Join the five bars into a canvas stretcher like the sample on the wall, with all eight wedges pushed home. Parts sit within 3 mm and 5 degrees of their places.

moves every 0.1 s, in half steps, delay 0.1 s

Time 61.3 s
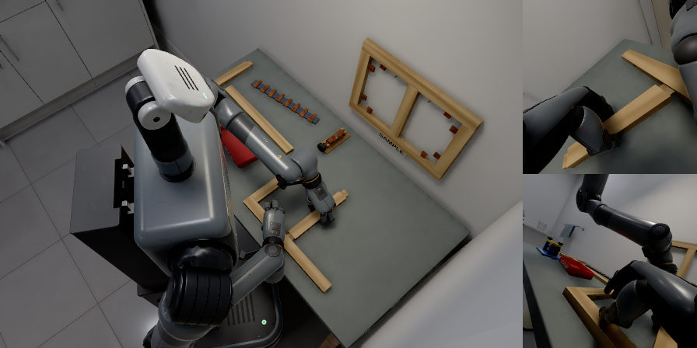C561 R493798379491575565522437575024t517526623i525567624m506567624r487540567e436741274 L537802376503600499438503578029t517476623i526430625m506430624r486457556e451730446

Rt497483501 L483500486
L489498492
L496500495
R501512498500500500500
Rt496484501
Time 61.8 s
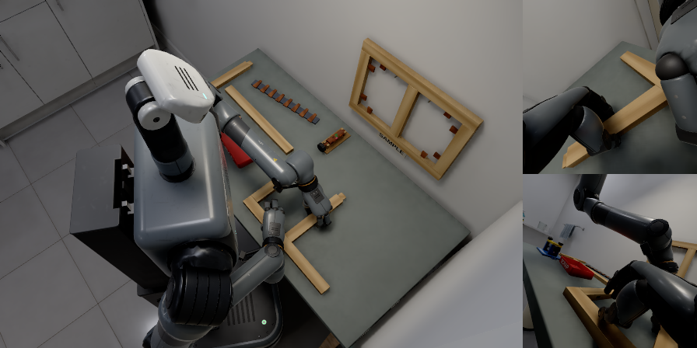C561 R493798379490575565522437575025t518526623i525567624m506567624r487540567e436741274 L534802374503600499438503578029t516476623i526430624m506430624r486457556e449731445

hold
hold
R501490498t495485501 L498500499
R506472492
R529470472503498495500t496490500
R552476453504496488500t501505499
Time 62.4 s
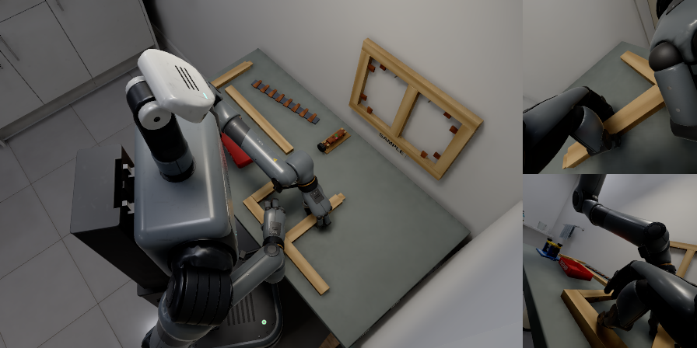C561 R493795378490575565522438575036t514514625i525567624m506567624r487540567e436741273 L534802374503600498438503578029t517476623i526430624m506430624r486457556e449731445

R568482441505496487500t503512499
R575486436506498485500t503512499
R574488438506498485500t502508500
R574488438506496485500e537506481
R572488439505496487500e537506486
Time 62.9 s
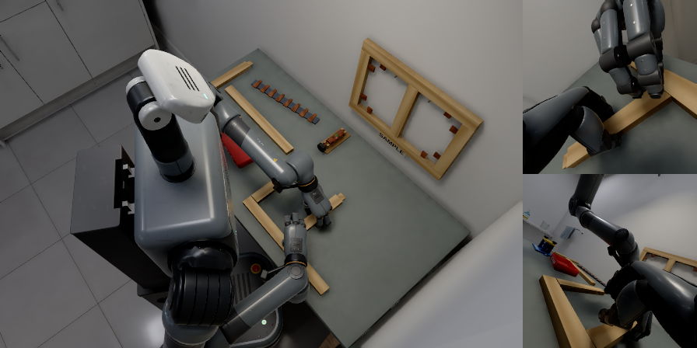C561 R512790362498573568512432573027t516524623i525567624m506567624r487540567e445742264 L534802374503600499438503578029t517476623i526430624m506430624r486457556e449731445

R565490442505498487500
R550492459503498490500
R530496473501498494500
R513498489
hold
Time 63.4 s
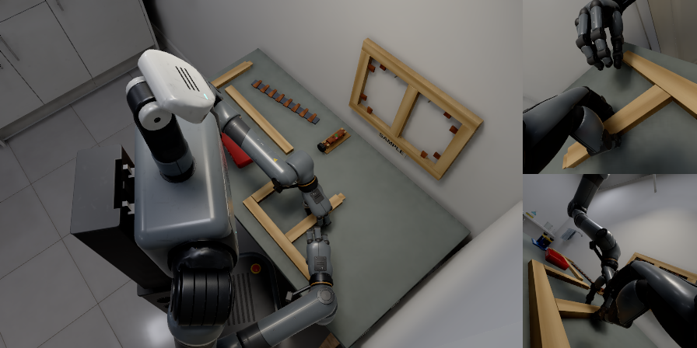C561 R527787349504571571502429571025t517526624i525567624m506567624r487540567e453743261 L534802374503600499438503578029t517476623i526430624m506430624r486457556e449731445

hold
hold
hold
Lt502486497i500507498m500506498
L500500500501500498500t501500500i500501500m500501500
Lt500501500i500499500m500499500
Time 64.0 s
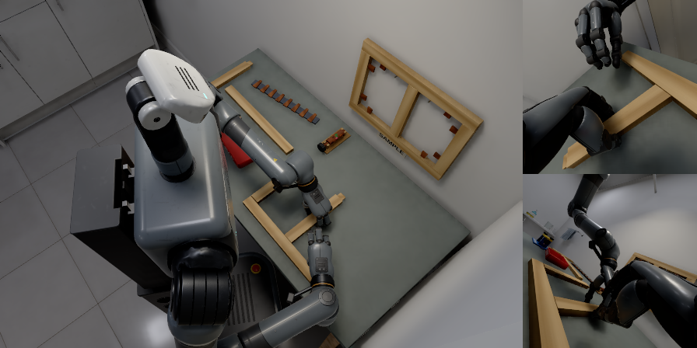C561 R527787349504571571502429571025t517526624i525567624m506567624r487540567e454743261 L534802374503600499438503578030t517476623i526430624m506430624r486457556e449731445

L498500499t500501500i500498500m500498500
Lt500501500i500498500m500498500
R501500498 Lt500502500i500497500m500497500
Lt500505500i500496500m500496500r500502504
Lt500504500i500497500m500497500r500501505
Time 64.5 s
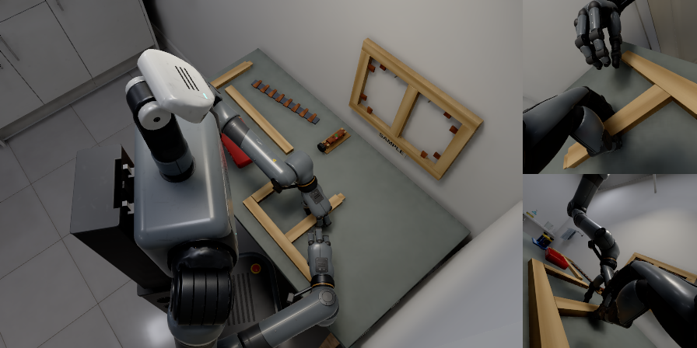C561 R527787349504571571502429571025t517526624i525567624m506567624r487540567e453743261 L534802374504600499438503578037t517479624i526426625m506426625r486457556e448731445

Lt500502500i500499500m500499500r500501505
Lt500502500i500498500m500498500r500501505
Lt500503500i500497500m500497500r500501505
Lr500501504
Lm500499500
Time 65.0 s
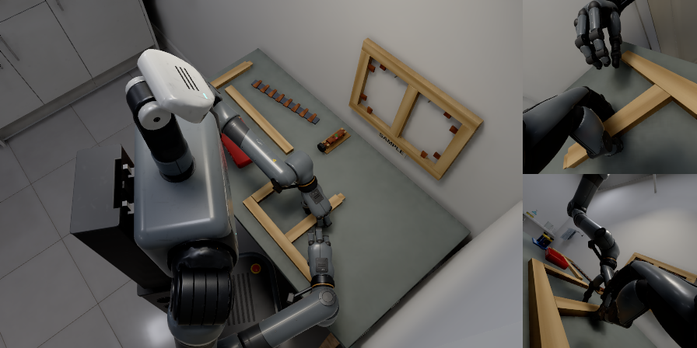C561 R527787349504571571502429571025t517526624i525567624m506567624r487540567e454743261 L534802374504600499438503578045t517484624i526422625m506422625r487459565e448731445

L500496500
L500476500r500500501
L502452501
L500442500
L501444498
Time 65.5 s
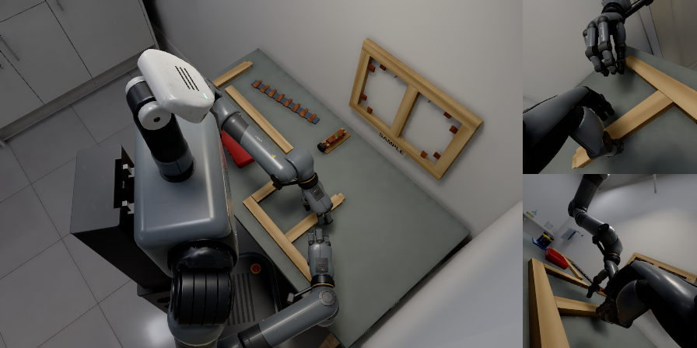C561 R527787349504571571502429571025t517526624i525567624m506567624r487540567e454743261 L534795374504600499438503578047t517485624i526422625m506421625r487460567e448729446

L500464500
L500488500
hold
hold
B499500498
B494500489
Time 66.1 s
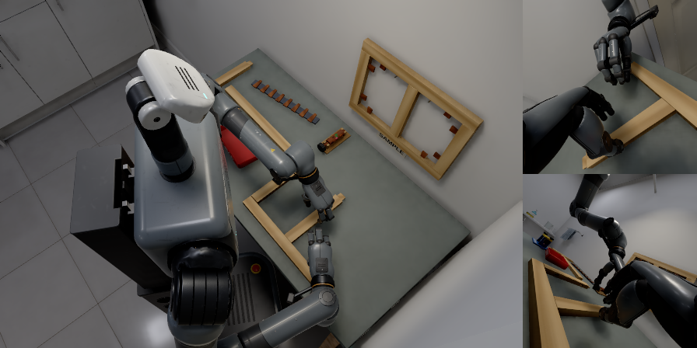C561 R528787349504571571502429571025t517526624i525567624m506567624r487540567e454743261 L534788374504600499438503578047t517485624i526422625m506421625r487459567e448727449

B488500476
B482501461
R495498497 L496498496 B477501450
B472502442
B468502434
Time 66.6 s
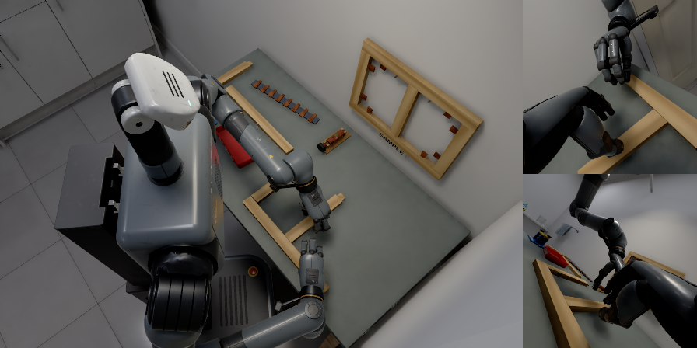C561 R521787340511571570509429570025t517526624i525567624m506567624r487540567e438743260 L530789364503600498446503584047t517485624i526422625m506421625r487459567e452727447

R498500499500502500500 B465503428
B463503424
B462503423
L500500500 B462503424
B464503427
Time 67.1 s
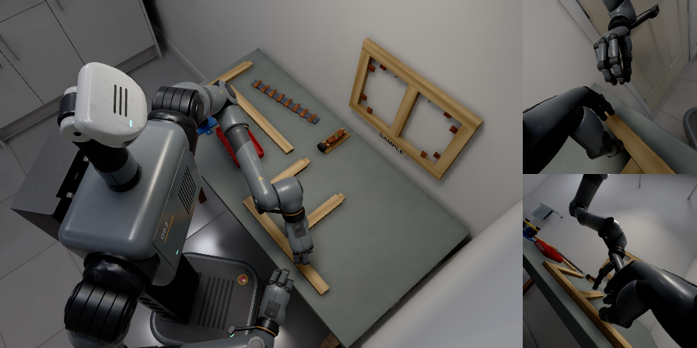C561 R498787318530571564528429565025t517526624i525567624m506567624r487540567e397743263 L514789339503600498470503595047t517485624i526422625m506421625r487459567e461727440

B466503431
B468503438
B472502448
B478502458
R502500502 L502500502 B483501468
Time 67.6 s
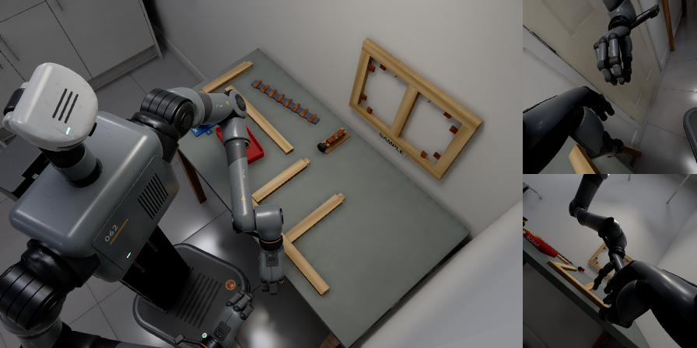C561 R473787304545571555544429555025t517526624i525567624m506567624r487540567e361743277 L493788320502600497496503600047t517485624i526422625m506421625r487459567e468728431

B489501479
B495501491
R504500499500498500500 L502500502 B496501504
B489501517
B480500533
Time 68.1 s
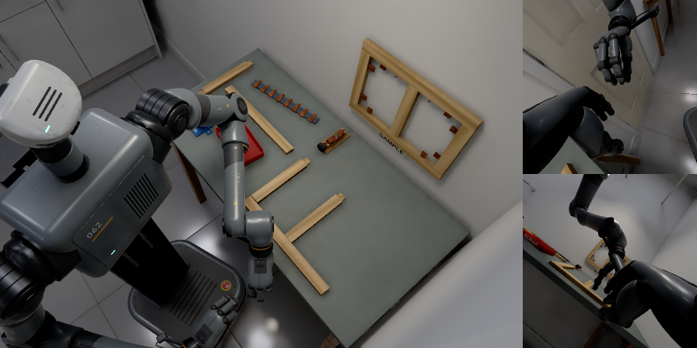C561 R465787302548571552547429553025t517526624i525567624m506567624r487540567e352743283 L486788317502600497502503600047t517485624i526422625m506421625r487459567e468727430

R493498507 L495498505 B472500549
B465499562
R497498504 L497498504 B460498571
B456497577
B455497578
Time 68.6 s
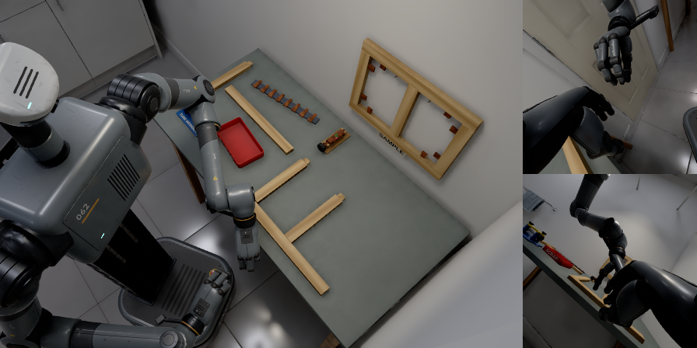C561 R457787323538571560537429560025t517526624i525567624m506567624r487540567e350743284 L476789342503600497485503599047t517485624i526422625m506421625r487459567e439727449

B456497575
B459497570
B463497563
B469498552
B477498538
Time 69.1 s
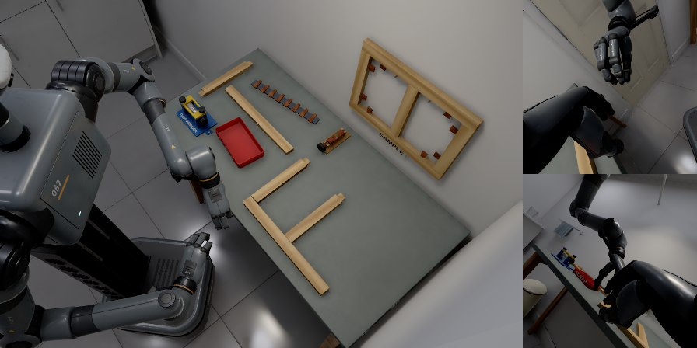C561 R441787351522571567520429568025t517526624i525567624m506567624r487540567e347743284 L454788374503600498460503591047t517485624i526422625m506421625r487459567e390727467

B486499522
R505502497 L505502497 B496499508
R506502496 L506502496 B507499502
B519499505
B531499511
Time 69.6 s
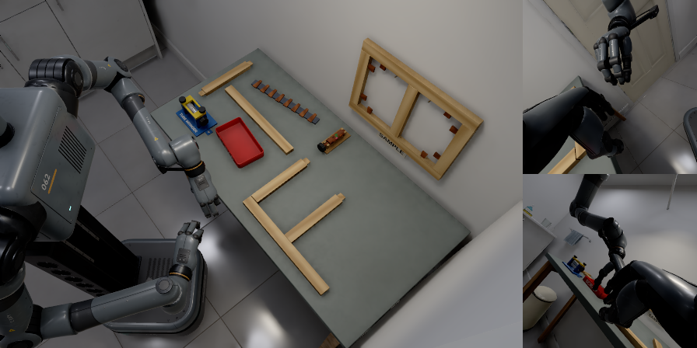C561 R436787358516571569514429569025t517526624i525567624m506567624r487540567e348743284 L446788381504600498452503588047t517485624i526422625m506421625r487459567e375727469

B541500517
B550500521
B557500523
B562501524
B562501526
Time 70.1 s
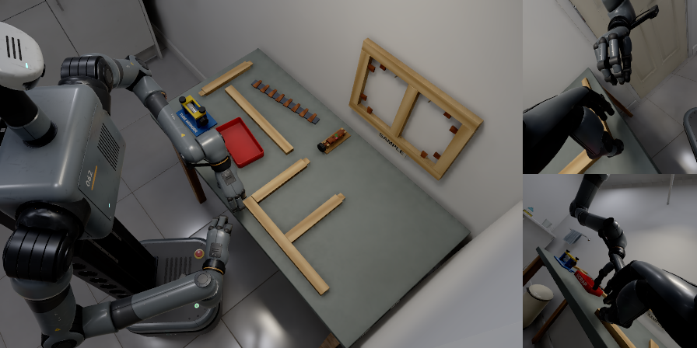C561 R460787362512571570510429570025t517526624i525567624m506567624r487540567e377743284 L470788387504600499447503585047t517485624i526422625m506421625r487459567e394727471

R501500503 L501500503 B562501525
B559501523
B554501522
B545501518
R496498498 L496498498 B536500514
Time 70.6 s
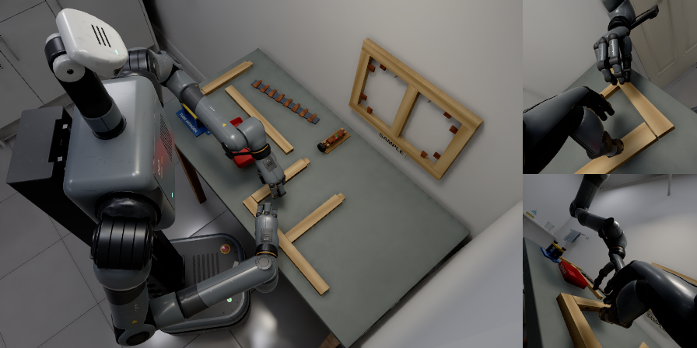C561 R493787373506571571504429570025t517526624i525567624m506567624r487540567e417743287 L501789398503600499440503580047t517485624i526422625m506421625r487459567e417727474

R495498497 B525500509
B512500505
hold
hold
hold
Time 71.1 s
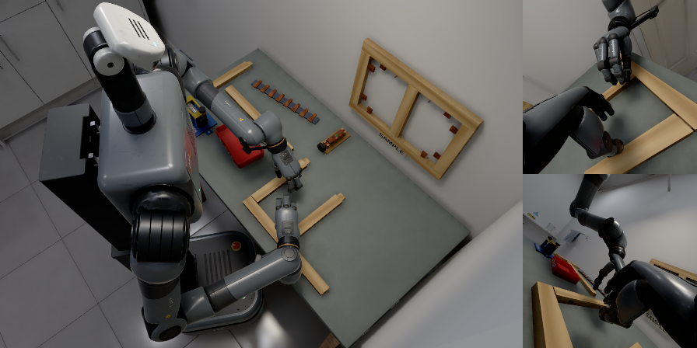C561 R505787377503571571502429571025t517526624i525567624m506567624r487540567e431743289 L511789402503600499437503578047t517485624i526422625m506421625r487459567e425727476

hold
hold
hold
hold
hold
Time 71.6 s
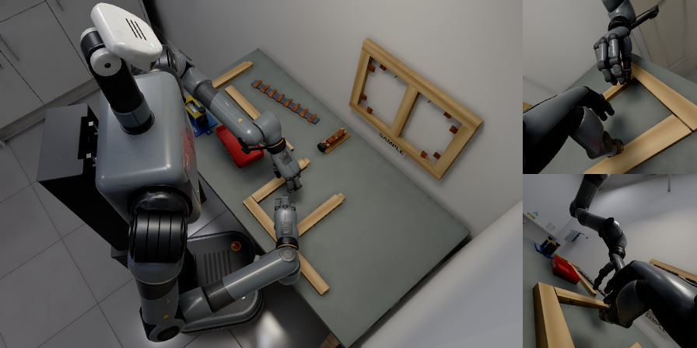C561 R504787376503571571502429571025t517526624i525567624m506567624r487540567e430743289 L511789402503600499438503578047t517485624i526422625m506421625r487459567e425727476

hold
R501500498500502500500 L499500506t500499500
R503502490501512507500 L492500544t500497500i500501500m500501500
R502504483502524513500 L482500584t500493499i500503500m500503499r500500498
R499504481504530514500 L477500601499502502500t500498500i500501500m500501500r500501500
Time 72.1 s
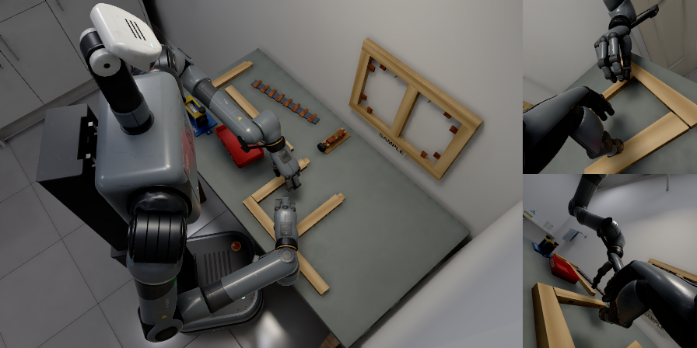C561 R505787375505570571506429570025t517526624i525567624m506567624r487540567e429743289 L510788406504600499438503578046t517484624i526422625m506422625r487459567e423725478

R499502481506532515500 L479500602t500502500
R502504479505530516500 L481500603r500500501
R503504477506530515500 L480500600t500502500
R502504479506530515500 L479500602500502500500
R500504479508528515500 L477498601
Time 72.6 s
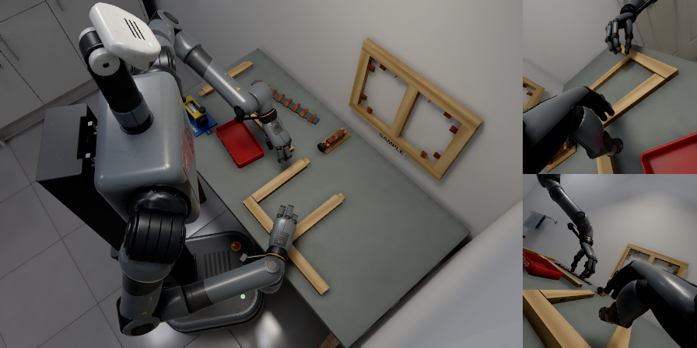C561 R505788370516569571536429561025t517526624i525567624m506567624r487540567e416739292 L504789434503600499438503579044t517484623i526423625m506423625r487460567e419701492

R502504480509528514500 L475498600499502502500
R502504480509530514500 L475500600
R502504480510530515500e469486511 L475498593e486466501
R502504479510528515500e476486498 L468498592497502501500e476480498
R502504479512528516500e477486506 L463498589
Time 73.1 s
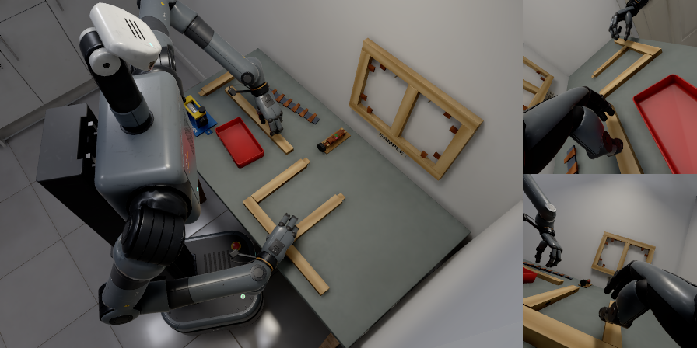C561 R506789364526566571561432541025t517526624i525567624m506567624r487540567e405736297 L498789462504600499439503579045t517484623i526423625m506423625r487460567e418682496

R502504479513528514500e477486508 L461498588
R502504480513528514500e480488503 L458500586499502502500
R502504480513528514500e483488502 L455500587
R502504480515526515500e485488503 L452500585500502500500
R502506479515526515500e487492507 L447500585500502500500
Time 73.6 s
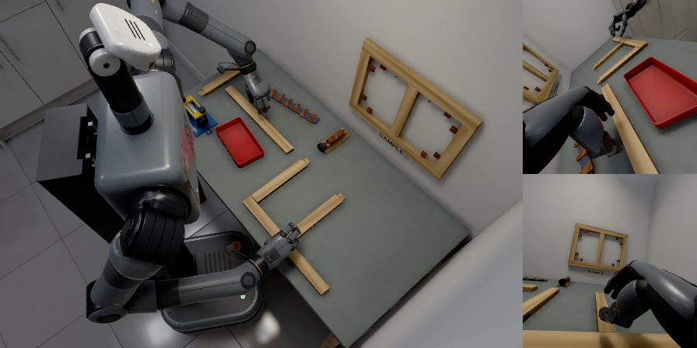C561 R507790359536561570577438514025t517526624i525567624m506567624r487540567e400732297 L487789487503600499440503580045t517484623i526423625m506423625r487460567e412679495

R503512481514524512500e490496510 L443500585500502500500
R501516485513518509500e496500512 L442500582
R500522491508510507500e503504506 L440500581500502500500
R501524498e508508507 L441500580
R502516501e506506506 L438500580
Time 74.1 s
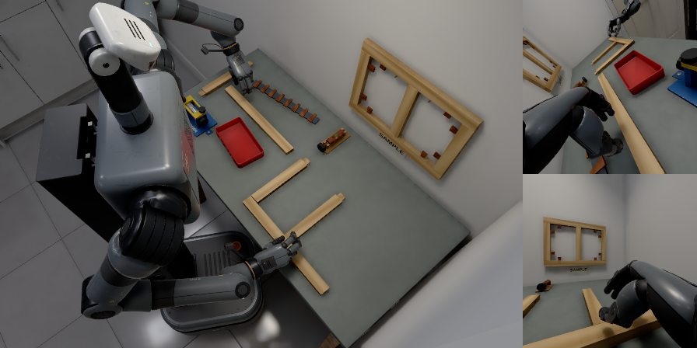C561 R508794354543557570584447492025t517526624i525567624m506567624r487540567e398731299 L471789511504600499442503581045t517484623i526423625m506423625r487460567e407682494

Re503502504 L440498581
L443502576
L450508566500502500500
L469516540
L489520512
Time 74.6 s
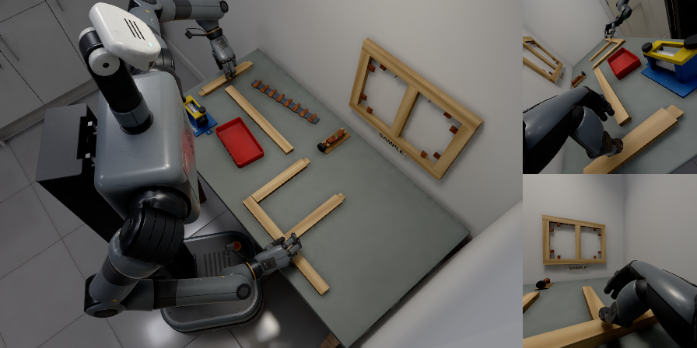C561 R508796354543557570584447492025t517526624i525567624m506567624r487540567e399732300 L455790532504600498442504582045t517484623i526423625m506423625r487460567e409691493

L499514502
hold
hold
hold
hold
R499494502487504495500 L505502507503492504500
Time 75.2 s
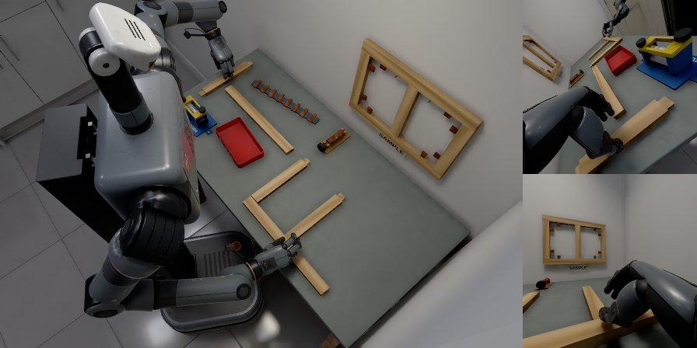C561 R508796354543557570584447492025t517526624i525567624m506567624r487540567e399732300 L453793534504600499443503582045t517484623i526423625m506423625r487460567e411695492

R499488506473506492500 L513504514506486506500
R498484508471506491500 L509510512
R498484508471506491500e481486506 L503516504
R499484506468506492500e483486507 L500512500501498498500
R499486506468506492500e482488516
